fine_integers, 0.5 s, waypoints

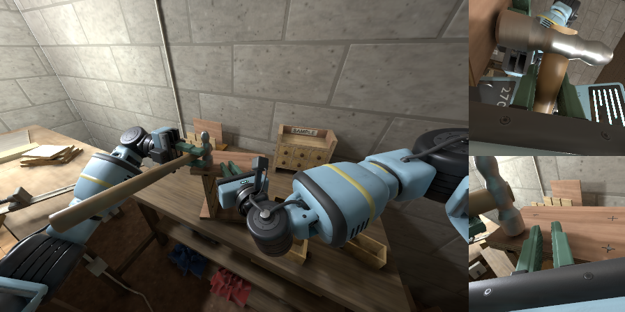R 542 -13 1060, 94 32 -8, 32 -95 -3, 13. L 517 54 1111, -48 -88 2, 8 -2 100, 24. Base. Head -4 34. Camera 200 -7 1329, 82 -6 -57, -7 -100 0
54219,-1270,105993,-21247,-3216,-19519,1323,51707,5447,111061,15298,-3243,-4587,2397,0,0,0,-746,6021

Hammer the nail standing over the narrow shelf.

54264,-1258,104784,-21677,-3379,-19161,1328,51849,5427,111938,15442,-3284,-4568,7,11,3,-1,-712,6023
